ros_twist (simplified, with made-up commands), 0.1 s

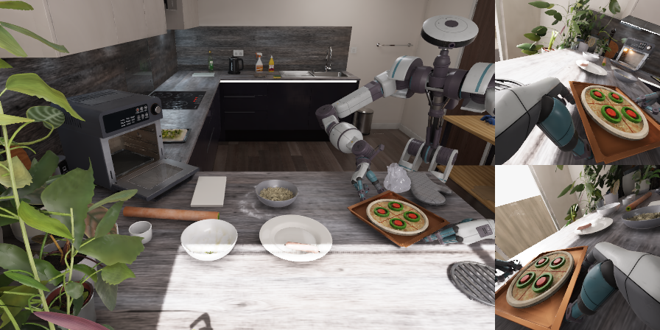R 776 109 36, 13 76 -64, 98 -18 0, 65, tips 21 0 154, 19 117 155, 9 55 82. L 822 386 36, -13 -75 -65, -98 18 0, 71, tips 23 4 154, 22 -121 154, 9 -54 92. Base. Camera 1920 625 737, -58 -69 -43, -76 64 0

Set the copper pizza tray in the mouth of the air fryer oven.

right_twist: {linear: {x: -0.002, y: 0.005, z: 0.055}, angular: {x: -0.01, y: -0.03, z: 0.05}}
right_gripper: {position: 0.066}
right_thumb: {thumb_x: 0.000, thumb_y: 0.000, thumb_z: 0.000}
right_index: {index_x: 0.002, index_y: 0.010, index_z: 0.001}
right_middle: {middle_x: 0.000, middle_y: 0.001, middle_z: 0.017}
left_twist: {linear: {x: -0.006, y: -0.001, z: 0.067}, angular: {x: 0.00, y: 0.00, z: 0.00}}
left_gripper: {position: 0.071}
left_thumb: {thumb_x: 0.000, thumb_y: 0.000, thumb_z: 0.000}
left_index: {index_x: 0.000, index_y: 0.000, index_z: 0.000}
left_middle: {middle_x: 0.000, middle_y: 0.000, middle_z: 0.000}
cmd_vel: {linear: {x: 0.000, y: 0.000}, angular: {z: 0.00}}
